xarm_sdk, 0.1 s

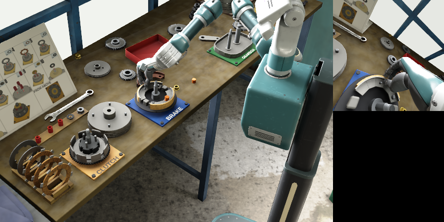R 561 -129 913, 5 1 -100, 90 -43 4, 0, tips 15 38 124, 24 54 126, 5 54 125, -10 43 56, -22 42 51. Base. Camera -75 1145 2044, 29 -69 -67, -91 -42 3
arm.set_servo_cartesian([560.6, -129.0, 913.4, 177.5, -1.6, 64.8])
arm.set_gripper_position(4)
arm.move_thumb(15.0, 38.4, 123.6)
arm.move_index(24.1, 53.8, 125.6)
arm.move_middle(4.6, 53.9, 125.2)
arm.move_ring(-10.3, 43.1, 56.1)
arm.move_little(-21.9, 41.8, 51.3)
base.move(0.0, 0.0, 0.0)

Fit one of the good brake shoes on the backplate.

arm.set_servo_cartesian([560.7, -129.0, 913.7, 177.6, -1.6, 64.7])
arm.set_gripper_position(0)
arm.move_thumb(15.0, 37.4, 123.6)
arm.move_index(24.1, 54.8, 125.6)
arm.move_middle(6.6, 54.9, 125.2)
arm.move_ring(-10.4, 43.4, 55.9)
arm.move_little(-21.5, 41.7, 51.3)
